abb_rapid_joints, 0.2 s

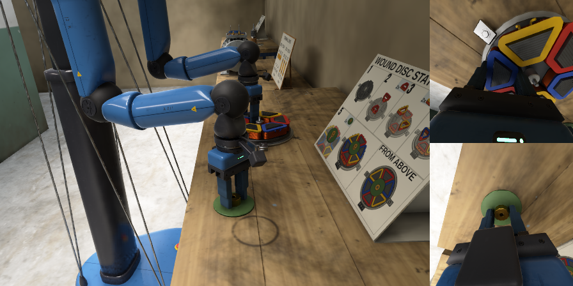R joints 12 -4 105 0 -101 -155, 404 -283 22, 0 0 -100, 60 80 0, 36. L joints -6 -7 111 0 -104 -134, 386 182 36, 0 0 -100, 63 -77 0, 56. Torso joints 740. Base. Camera 506 -865 420, -21 89 -41, 98 20 -6
T_ROB_R: MoveAbsJ [12.0,-4.0,105.3,0.3,-101.2,-155.0], vmax, fine, tool0;
T_ROB_R: g_MoveTo 36.5;
T_ROB_L: MoveAbsJ [-6.3,-7.1,111.1,0.0,-104.2,-134.3], vmax, fine, tool0;
T_ROB_L: g_MoveTo 56.0;
Set_torso [739.5];
Set_base [0.0,0.0,0.0];

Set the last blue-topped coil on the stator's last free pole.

T_ROB_R: MoveAbsJ [12.0,-4.0,105.2,0.3,-101.1,-155.0], vmax, fine, tool0;
T_ROB_R: g_MoveTo 20.2;
T_ROB_L: MoveAbsJ [-6.4,-7.1,111.0,0.0,-104.1,-134.2], vmax, fine, tool0;
T_ROB_L: g_MoveTo 71.0;
Set_base [0.0,0.1,0.0];
